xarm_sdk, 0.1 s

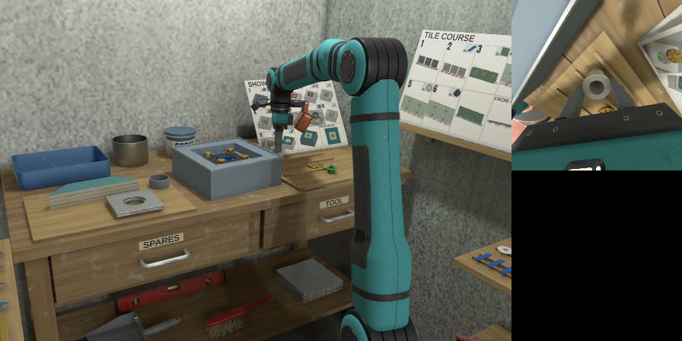R 736 -182 80, 0 0 -100, 86 -51 0, 49. Camera -466 682 517, 79 -51 -34, -53 -85 3
arm.set_servo_cartesian([736.3, -182.4, 80.0, -179.9, 0.1, 59.2])
arm.set_gripper_position(376)

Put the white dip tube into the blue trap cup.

arm.set_servo_cartesian([736.4, -182.5, 89.3, -180.0, 0.1, 59.3])
arm.set_gripper_position(299)
